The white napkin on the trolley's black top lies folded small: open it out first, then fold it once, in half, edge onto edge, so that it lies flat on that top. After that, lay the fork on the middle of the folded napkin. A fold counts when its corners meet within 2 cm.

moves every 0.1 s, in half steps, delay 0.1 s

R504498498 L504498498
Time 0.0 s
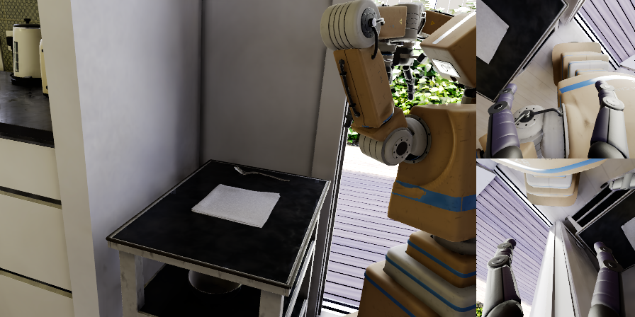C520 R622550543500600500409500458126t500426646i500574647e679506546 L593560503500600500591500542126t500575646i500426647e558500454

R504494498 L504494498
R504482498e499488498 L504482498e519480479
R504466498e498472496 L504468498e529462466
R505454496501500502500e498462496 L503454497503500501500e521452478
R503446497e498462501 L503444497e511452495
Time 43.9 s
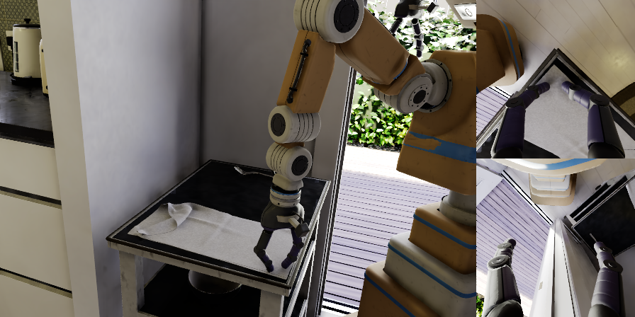C520 R622518543500600500409500458126t500426646i500574647e680474544 L529621425500600500408500460019t500518646i500483647e541495428

L488446514500488500500
L476440525500478500500t500499500
L463450535503468501500t500499499
L454466539503464501500
L446476542501462502500
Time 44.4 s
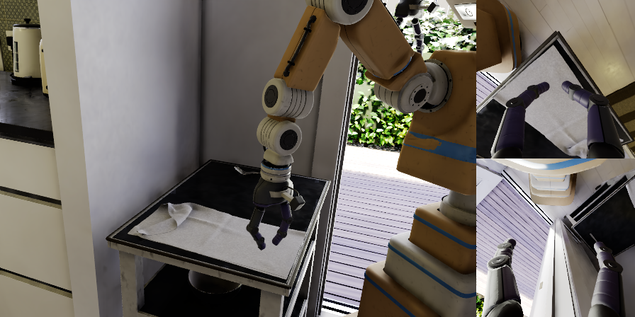C520 R622518543500600500409500458126t500426646i500574647e680474544 L522609431499600501418500443019t500518646i500482647e546487431

L447482544501462502500
L448484546501462502500
L448486546501464502500
L445490545501464502500
L445492545501462502500
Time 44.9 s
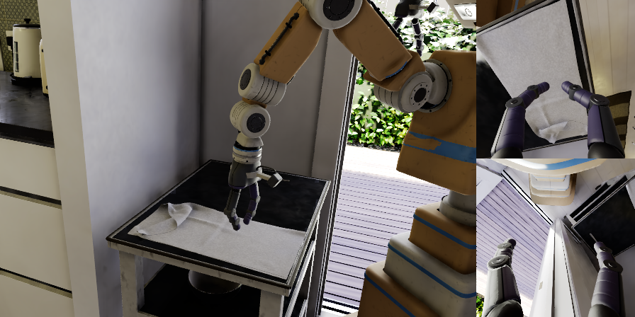C520 R622518543500600500409500458126t500426646i500574647e680474544 L508606443498600500442499419019t500518646i500482647e542488434

L446492547501462502500
L448494546501464502500
L448496546501464502500
L448498546501462502500
L449500548501462502500
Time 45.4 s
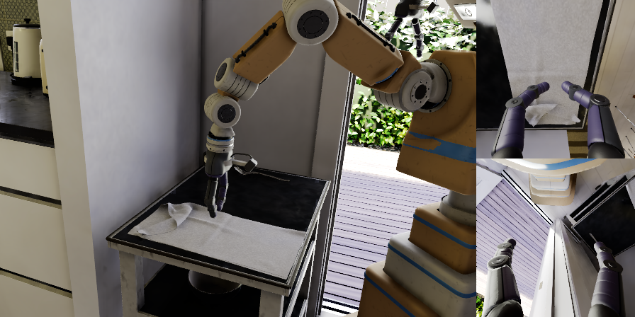C520 R622518543500600500409500458126t500426646i500574647e681474544 L493605456498600500473499404019t500518646i500482647e535495439

L449502548502464504500
L449504548502464504500
L450508547501464502500e471540554
L450510547501464502500
L450508547502464504500
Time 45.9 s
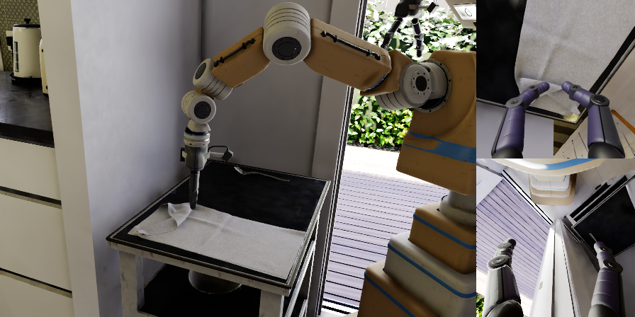C520 R622518543500600500409500458126t500426646i500574647e681474544 L478607469497600499507499400019t500518646i500482647e527505449

L456508545502466504500
L473504529501480502500
L493500509501494502500
hold
hold
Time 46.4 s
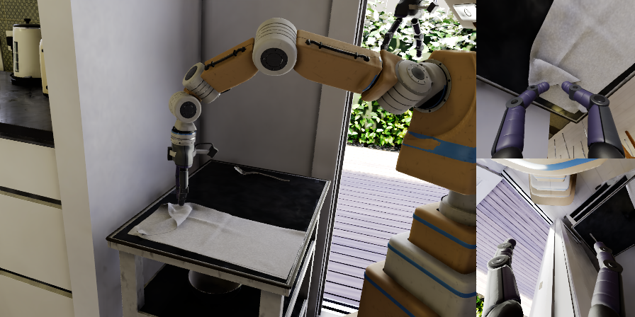C520 R622518543500600500409500458126t500426646i500574647e681474544 L470609476495600499526500404019t500518646i500482647e524512461

L504496498500500500500
hold
L501506493501494497500
L496522480502482495500
L494534474502478495500
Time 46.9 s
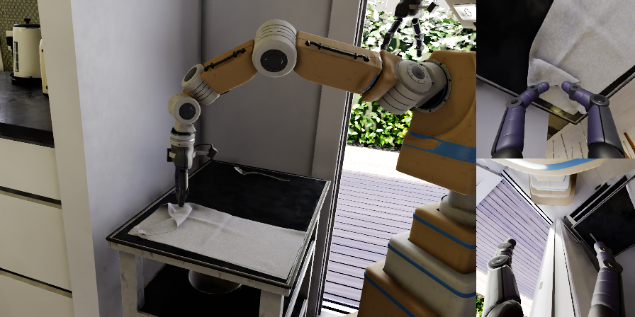C520 R622518543500600500409500458126t500426646i500574647e681474544 L470611476497600499530500405019t500518646i500482647e523513461

L495534478502482495500
L498528486501488497500
L503522492
L506514498
hold
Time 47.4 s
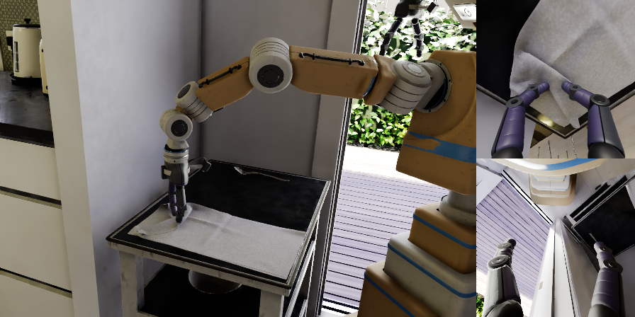C520 R622518543500600500409500458126t500426646i500574647e681474544 L469620472500600500541500409019t500518646i500482647e522522463

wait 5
L504494500
hold
hold
hold
Lt500495500i500506499
hold
hold
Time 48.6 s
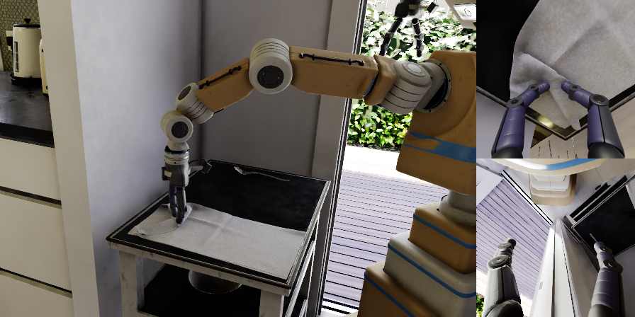C520 R622518543500600500409500458126t500426646i500574647e681474544 L469620472500600500541500409015t500516646i500484647e522522463

Lt500495500i500505500
Li500504500
Lt500495500i500504500
Lt500495500i500505500
Lt500495500i500505500
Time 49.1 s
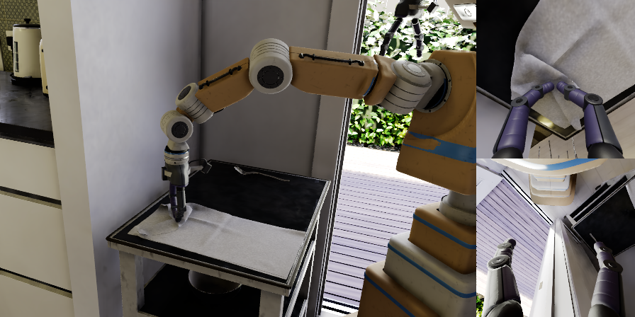C520 R622518543500600500409500458126t500426646i500574647e681474544 L469620472500600500541500409002t500509646i500491646e522522463

Lt500495500i500505500
Lt500495500i500505500
Lt500494500i500506500
Li500508499
Lt500494497i500509496
Lt500489495i500516493
Lt500487493i500519490
Lt500487494
Li500519491
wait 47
L501486502
L495476504
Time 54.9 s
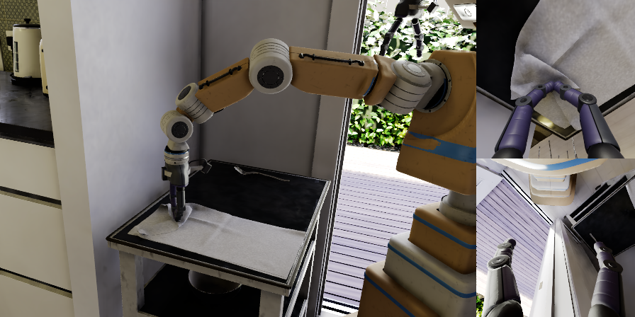C520 R622518543500600500409500458126t500426646i500574647e681474544 L469620472500600500541500409000t500504647i500493649e522522463

L492470506
L491474504
L496482502
hold
Lt500501499i500502498
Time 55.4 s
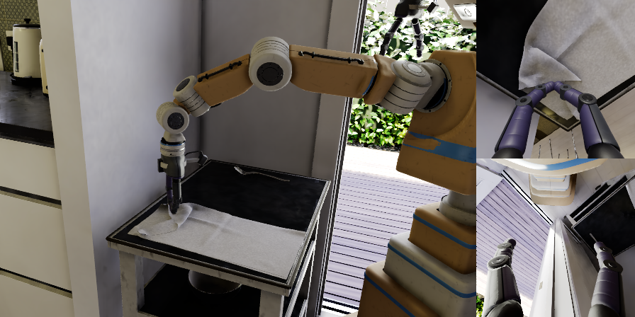C520 R622518543500600500409500458126t500426646i500574647e681474544 L466615473500600500541500409000t500504647i500493649e522521465

hold
Lt500502498i500502498
Lt500499498i500504498
Lt500496498i500507497
L504496498502504499500
L506496498500528500500t500499499i500503498
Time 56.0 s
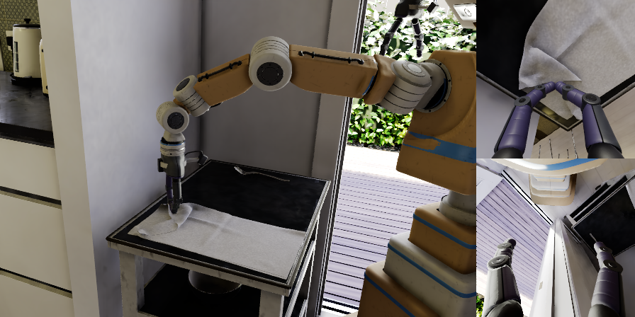C520 R622518543500600500409500458126t500426646i500574647e681474544 L466615473500600500541500409000t500507646i500493647e522521465

L507496495500552500500t500506500i500495499
L507494495501564502500t500511500i500490500
L507494495501570502500
L507494495500568500500t500506500
L507496495500570500500i500497500
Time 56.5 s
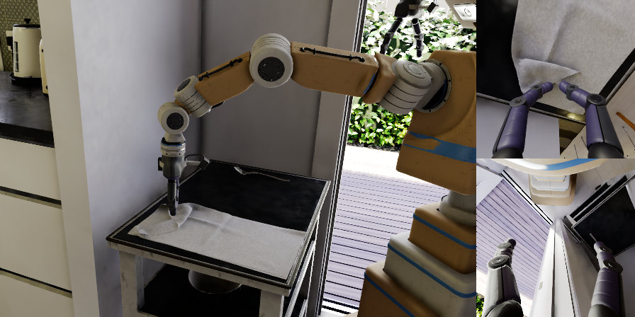C520 R622518543500600500409500458126t500426646i500574647e681474544 L466615472500600500498500400012t500515646i500486647e522519464

L505496496500568500500
L505494496500568500500t500499500i500501499
L507496495500568500500
L507496495501568502500
L507496495501570502500
